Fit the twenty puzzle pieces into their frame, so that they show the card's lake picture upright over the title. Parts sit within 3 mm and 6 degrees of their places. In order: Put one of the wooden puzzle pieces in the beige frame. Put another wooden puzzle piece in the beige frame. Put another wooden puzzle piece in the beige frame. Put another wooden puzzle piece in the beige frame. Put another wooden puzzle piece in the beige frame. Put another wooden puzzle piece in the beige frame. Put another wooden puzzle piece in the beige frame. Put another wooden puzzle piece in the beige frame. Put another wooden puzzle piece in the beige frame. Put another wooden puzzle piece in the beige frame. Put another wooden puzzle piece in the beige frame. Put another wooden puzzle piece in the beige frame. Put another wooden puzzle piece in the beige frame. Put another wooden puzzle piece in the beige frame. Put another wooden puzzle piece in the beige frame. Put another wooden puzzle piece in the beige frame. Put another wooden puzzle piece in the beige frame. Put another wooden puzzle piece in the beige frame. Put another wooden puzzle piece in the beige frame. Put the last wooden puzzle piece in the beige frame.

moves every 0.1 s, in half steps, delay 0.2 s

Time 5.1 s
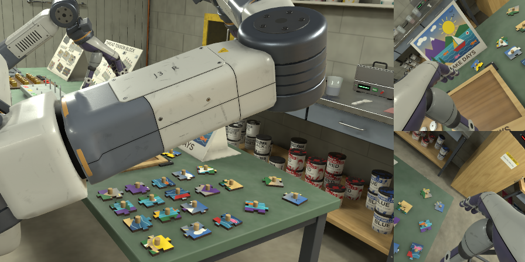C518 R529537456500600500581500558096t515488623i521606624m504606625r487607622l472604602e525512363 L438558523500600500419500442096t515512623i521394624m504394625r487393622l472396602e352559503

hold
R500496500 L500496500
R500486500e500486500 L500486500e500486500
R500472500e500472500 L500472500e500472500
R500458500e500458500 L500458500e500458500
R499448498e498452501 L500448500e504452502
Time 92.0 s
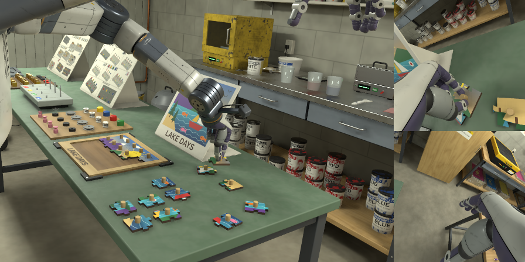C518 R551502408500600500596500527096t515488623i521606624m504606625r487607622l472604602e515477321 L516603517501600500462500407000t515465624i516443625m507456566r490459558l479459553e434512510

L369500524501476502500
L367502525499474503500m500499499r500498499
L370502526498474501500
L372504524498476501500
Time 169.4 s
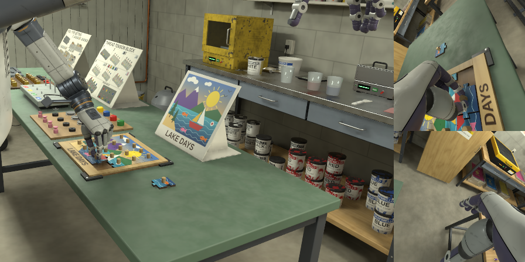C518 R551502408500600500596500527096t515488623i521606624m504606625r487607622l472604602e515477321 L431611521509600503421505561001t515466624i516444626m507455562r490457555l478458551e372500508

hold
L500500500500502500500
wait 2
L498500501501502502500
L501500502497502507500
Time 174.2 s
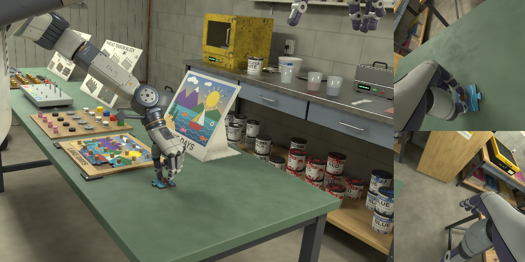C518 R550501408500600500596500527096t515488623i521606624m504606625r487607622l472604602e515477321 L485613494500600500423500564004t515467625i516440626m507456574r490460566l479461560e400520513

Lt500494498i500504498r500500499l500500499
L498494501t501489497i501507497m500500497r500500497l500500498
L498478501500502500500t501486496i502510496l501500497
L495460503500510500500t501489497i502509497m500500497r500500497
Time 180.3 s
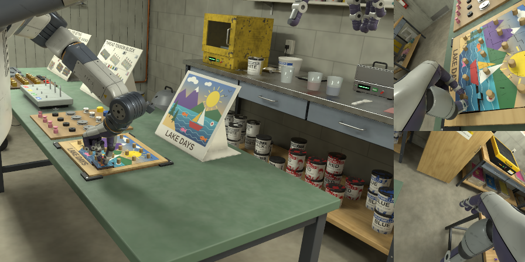C518 R551502408500600500596500527096t515488623i521606624m504606625r487607622l472604602e515477321 L438610511494599509581510442001t515465625i516442626m506456565r490458558l479459553e399519513

L498500501497498499500
L501502497505500504500
L501506497506500505500
L502508499
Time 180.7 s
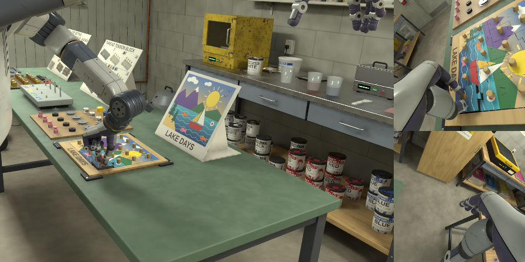C518 R550501408500600500596500527096t515488623i521606624m504606625r487607622l472604602e515477321 L438610511495600506581507442001t515465625i516442626m506456566r490458558l479459553e397518513

L500506500
L500506500
hold
hold
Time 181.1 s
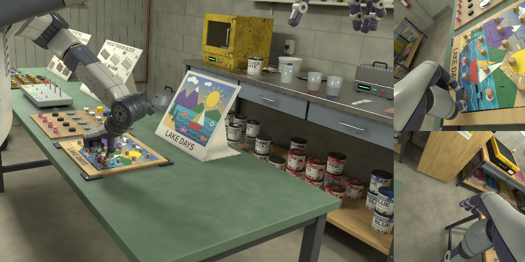C518 R551502408500600500596500527096t515488623i521606624m504606625r487607622l472604602e515477321 L438611511493599508581511443001t515465625i516442626m506456566r490458558l479459553e400520513

hold
L500500500
L502498499498500501500
hold
hold
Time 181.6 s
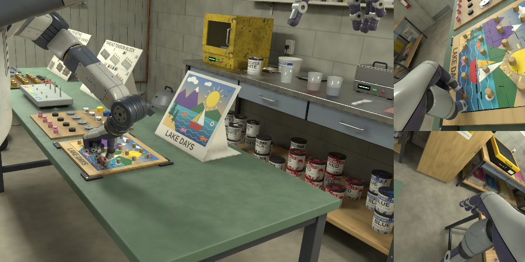C518 R551502408500600500596500527096t515488623i521606624m504606625r487607622l472604602e515477321 L438612511493599508581511443001t515465625i516442626m506456566r490458558l479459553e400520513

L498502501496500498500
L498502504491500494500
L498504504490500492500
L498504501492502496500
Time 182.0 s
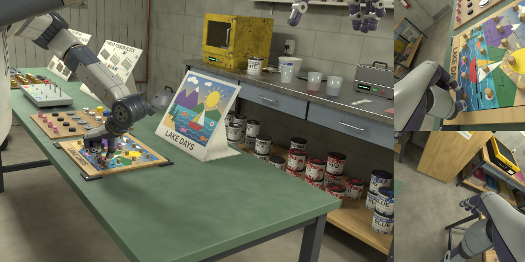C518 R551502408500600500596500527096t515488623i521606624m504606625r487607622l472604602e515477321 L438612511493600506581509442001t515465625i516442626m506456566r490458558l479459553e398519513

L498502501496502498500
L500502500499500498500
hold
hold
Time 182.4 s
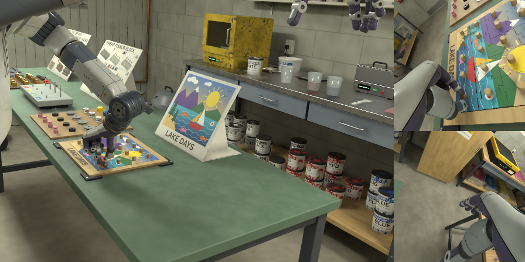C518 R550501408500600500596500527096t515488623i521606624m504606625r487607622l472604602e515477321 L438612511496600501581504441001t515465625i516442626m506456566r490458558l479459553e397518513

L500502500i501505498r500500501
L500504500t500499500i500502500r500500501
Lt500501500i500499500r500500499
L500502500t500504500i500497500r500500499
L500486500t500506500i499495500
L499464498t500518500i499483499m500500502r500501503l500501502
L498436494i499486500r500502503l500501504
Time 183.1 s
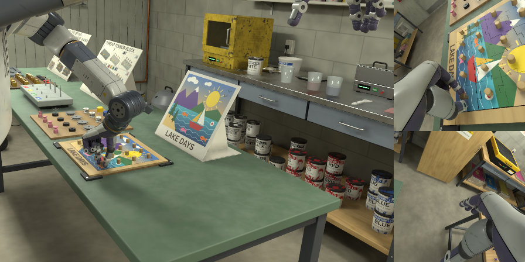C518 R550502408500600500596500527096t515488623i521606624m504606625r487607622l472604602e515477321 L438612511497600501581503442003t515466624i516440626m506456566r490458558l479459553e396517513

L494416487t500509500m500500502r500502504l500501504
L490406478i500498500m500500505r500501503l500501504
L487402470m500500505l500500502
L486408466m500500502r500500502l501500502
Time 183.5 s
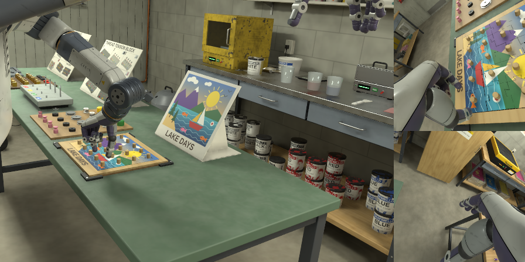C518 R551502408500600500596500527096t515488623i521606624m504606625r487607622l472604602e515477321 L438601510497600502581503442026t515482624i515425626m506456568r490460562l478460557e392513513

L485418464m500500502
L486436466r500500502
L488452472r500499501
L493474483m500500501
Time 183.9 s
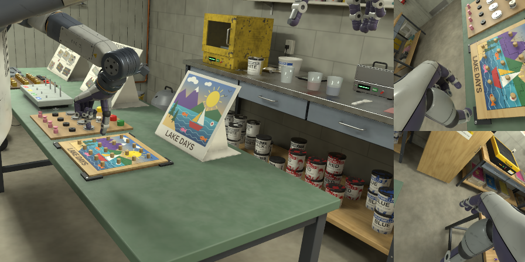C518 R550502408500600500596500527096t515488623i521606624m504606625r487607622l472604602e515477321 L434581503497600502581503442026t515482625i515425625m506456573r490461565l479461560e384506512

hold
hold
hold
hold
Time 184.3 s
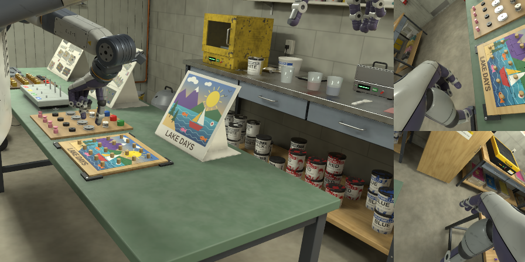C518 R550502408500600500596500527096t515488623i521606624m504606625r487607622l472604602e515477321 L433576500497600502581503442026t515482625i515425625m506456574r490460566l479461560e383505512

hold
hold
hold
hold
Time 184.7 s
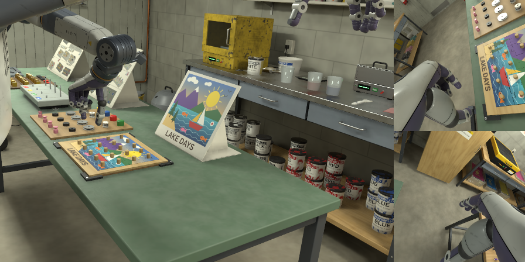C518 R550502408500600500596500527096t515488623i521606624m504606625r487607622l472604602e515477321 L433576500497600502581503442026t515482625i515425625m506456574r490460566l479461560e383505512

hold
hold
hold
hold
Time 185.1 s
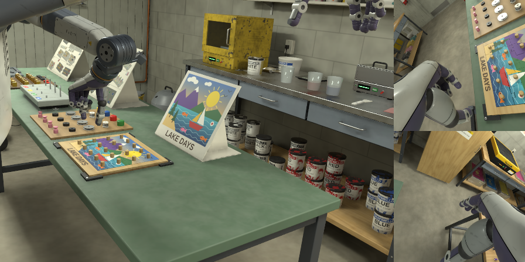C518 R551502408500600500596500527096t515488623i521606624m504606625r487607622l472604602e515477321 L433576500497600502581503442026t515482625i515425625m506456574r490460566l479461560e383505512

done
